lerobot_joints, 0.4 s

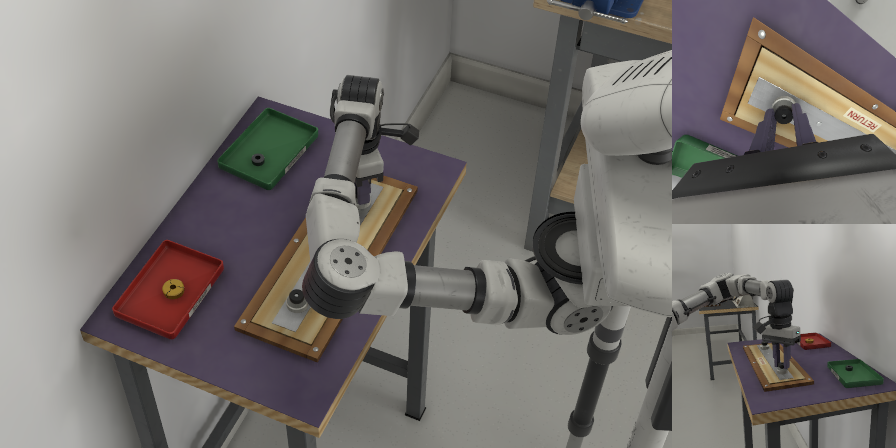R joints -18 106 82 114 73 90 -117, 568 -291 47, 1 0 -100, -34 94 -1, 24. Torso joints 523. Base. Camera 492 1043 1496, 6 -65 -75, -100 -6 -3
{"j1.pos": -17.6, "j2.pos": 106.0, "j3.pos": 82.2, "j4.pos": 113.8, "j5.pos": 72.8, "j6.pos": 90.3, "j7.pos": -117.3, "grip.pos": 22, "t1.pos": 522.5, "forward.pos": 0.0, "left.pos": 0.0, "turn_left.pos": 0.0}

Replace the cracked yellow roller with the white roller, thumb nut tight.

{"j1.pos": -16.8, "j2.pos": 100.8, "j3.pos": 78.9, "j4.pos": 114.0, "j5.pos": 76.3, "j6.pos": 95.5, "j7.pos": -65.5, "grip.pos": 11, "t1.pos": 522.0, "forward.pos": 0.0, "left.pos": 0.0, "turn_left.pos": 0.0}
